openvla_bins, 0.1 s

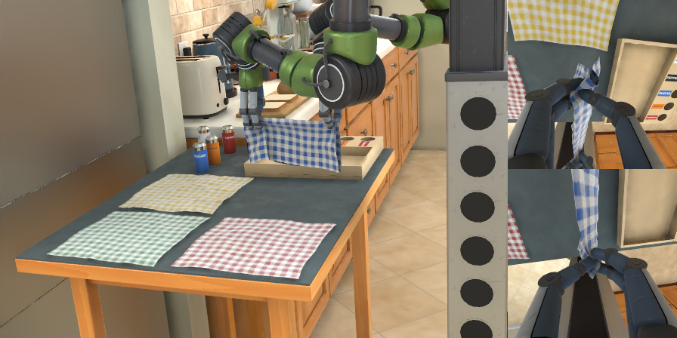R 173 -104 1514, 13 92 37, 35 -39 85, 0, tips 0 -3 141, 12 6 144, -12 8 143. L 9 -115 1594, 11 92 37, 35 -39 85, 0, tips 0 -11 138, 12 -19 145, -12 -18 145. Base. Camera 525, -9 -95 -29

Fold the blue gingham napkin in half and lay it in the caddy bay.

130 125 135 130 128 127 0 128 128 128 128 128 128 128 128 128 130 125 135 131 128 127 0 128 128 128 128 128 128 128 128 128 128 128 128
